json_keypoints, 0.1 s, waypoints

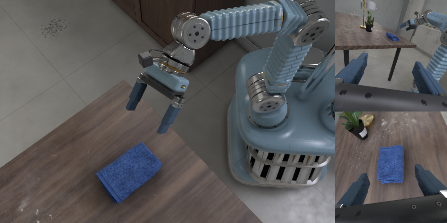R 310 -580 905, 68 -40 -61, -60 -78 -16, 94. L 286 102 906, 22 -97 -7, -97 -22 5, 94. Camera 619 -511 1575, -44 -3 -90, -6 100 0
{"right": {"points": [228.3, -532.2, 978.9, 344.4, -535.9, 914.4, 275.7, -625.0, 896.5]}, "left": {"points": [259.9, 218.8, 914.5, 230.2, 89.5, 908.7, 341.3, 114.4, 903.5]}}

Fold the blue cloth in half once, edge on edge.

{"right": {"points": [224.5, -533.6, 979.9, 341.0, -537.1, 916.2, 272.3, -626.1, 897.4]}, "left": {"points": [259.4, 219.0, 914.6, 229.8, 89.6, 908.8, 340.9, 114.7, 903.6]}}
